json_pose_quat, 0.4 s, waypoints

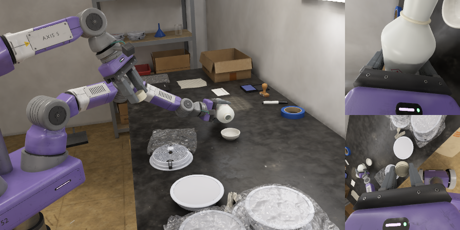R 421 225 400, 30 30 -91, 9 -95 -29, 35. L 339 884 75, 47 82 -31, -16 -27 -95, 80. Camera 1027 -397 699, -57 72 -40, 80 59 -8
{"right": {"position": [0.421, 0.225, 0.400], "rotation": [0.152, -0.976, -0.021, -0.155], "gripper": 0.035}, "left": {"position": [0.339, 0.884, 0.075], "rotation": [0.567, -0.783, 0.209, -0.149], "gripper": 0.080}}

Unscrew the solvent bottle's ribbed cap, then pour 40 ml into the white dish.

{"right": {"position": [0.421, 0.224, 0.400], "gripper": 0.026}, "left": {"position": [0.339, 0.884, 0.076], "rotation": [0.567, -0.782, 0.213, -0.148], "gripper": 0.074}}
